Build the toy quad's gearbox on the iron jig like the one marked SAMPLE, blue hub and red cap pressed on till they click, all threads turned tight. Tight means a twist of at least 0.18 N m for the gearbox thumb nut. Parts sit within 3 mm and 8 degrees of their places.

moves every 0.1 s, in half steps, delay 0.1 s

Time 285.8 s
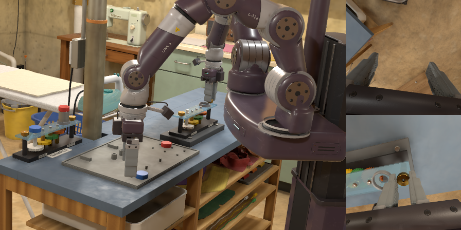C517 R546651809500600500561500579024e553547758 L480638582501600500513500401094e526529588

R502500496500590498511
R502500496500556498500
hold
R500496498500502500500
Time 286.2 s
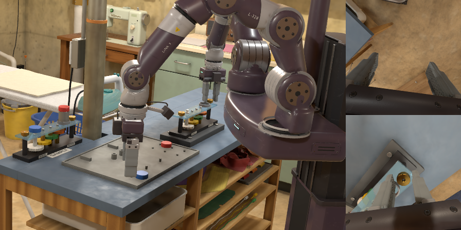C517 R546651809500600500593500537035e553547758 L480638582501600500513500401094e526529588

R500496498500494500500
R502498498500464500500
R502498498500434502500
R502498498500422502500
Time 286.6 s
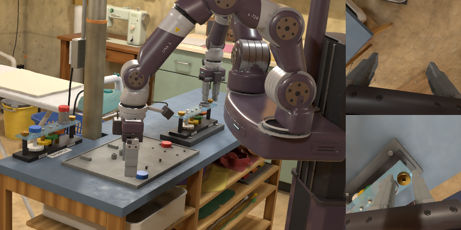C517 R546651808500600499584500554035e553547758 L480638582501600500513500401094e526529588

R502498498500424500500
R500502498500454500500
R500506498
R502504498502498500500
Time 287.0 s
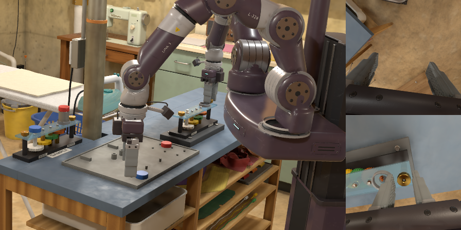C517 R546652808500600499554500584035e553547758 L480638582501600500513500401094e526529588

hold
R502504498
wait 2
R502498498
R502494498500494500500
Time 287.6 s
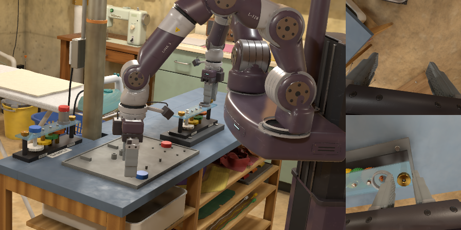C517 R546652809500600500553500585035e553547758 L480638582501600500513500401094e526529589

R502494498500458500500
R502496498500420502500
R502496498500404502500
R502498498500400500500
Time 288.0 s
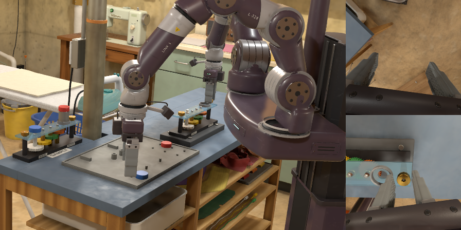C517 R546651809500600500523500597035e553547758 L480638582501600500513500401094e526529588

R500498498500400500500
R500498498500400502500
R502498498500400502500
R502498498500402500500
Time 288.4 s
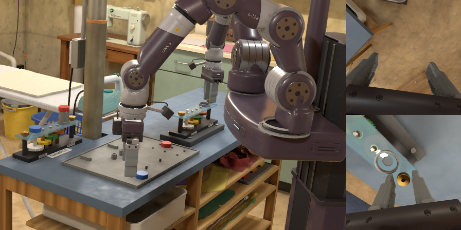C517 R546651809500600500449500586035e553547758 L480638582501600500513500401094e526529588

R502498498500402500500
R502498498500400502500
R502498498500400502500
R500498498500400500500
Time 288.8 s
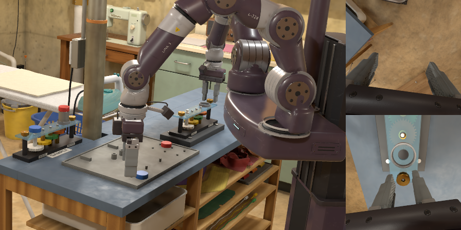C517 R546651809500600500403500526035e553547757 L480638582501600500513500401094e526529588

R500498498500400500500
R502498498500400500500
R502498498500400500500
R502498498500400500500
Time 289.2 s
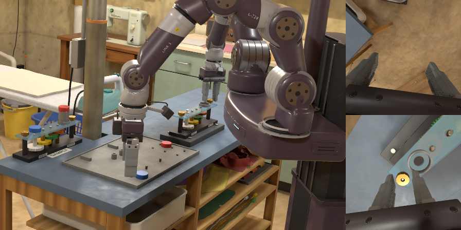C517 R546651809500600500413500451035e553547757 L480638582501600500513500401094e526529588

R502498498500402500500
R502498498500402502500
R500498498500400502500
R500498498500400500500
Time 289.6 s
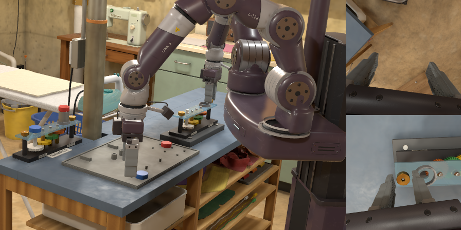C517 R546651809500600500471500404035e553547757 L480638582501600500513500401094e526529588

R502498498500400500500
R502498498500400500500
R502498498500400500500
R502498498500400502500
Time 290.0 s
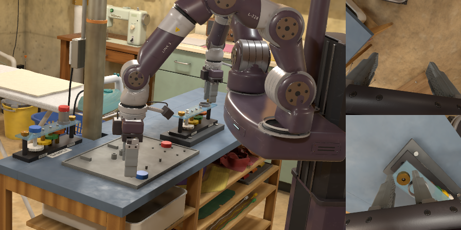C517 R546651809500600500547500412035e553547758 L480638582501600500513500401094e526529588

R502498498500402502500
R500498498500408502500
R500498498500442500500
hold
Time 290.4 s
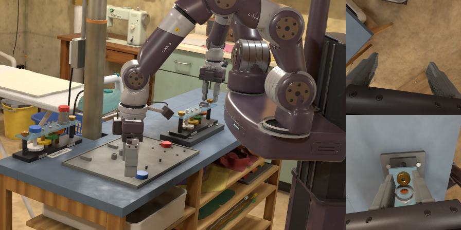C517 R546651809500600500595500467035e553547758 L480638582501600500513500401094e526529588

hold
R502496498500502502485
hold
R502498498500500500500
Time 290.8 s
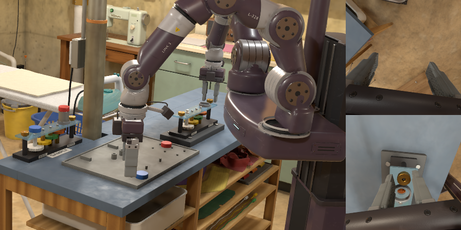C517 R546651809500600499597500475035e553547758 L480638582501600500513500401094e526529588

hold
hold
hold
R500498498502508500500
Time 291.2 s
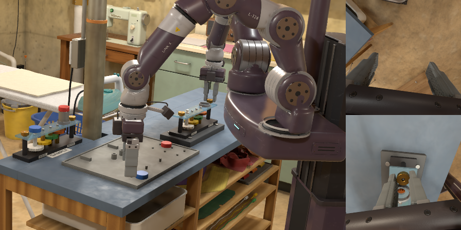C517 R546651809500600499597500475025e553547758 L480638582501600500513500401094e526529588

R500498498502544500494
R500498498500584500500
R500498498500602500500
R500498498500604498500
